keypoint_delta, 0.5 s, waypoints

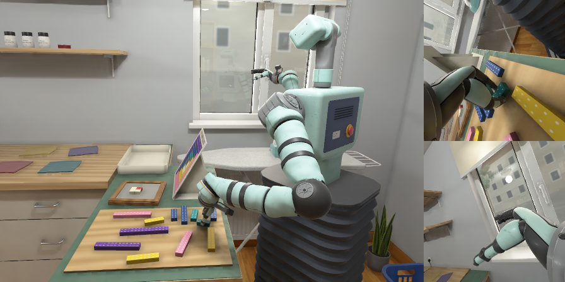R 223 52 1530, -97 19 14, 6 -38 92, 81, tips 13 -10 103, 18 89 104, 3 90 105. L -18 521 851, -32 95 6, -20 -1 -98, 8, tips 13 -24 104, 13 -53 105, 6 -37 60. Base. Camera 551, 0 27 96, 100 -2 0

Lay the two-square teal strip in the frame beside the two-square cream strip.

R499500500 L404467535501500506496499490t501486496i502512496m500500495 B500500500
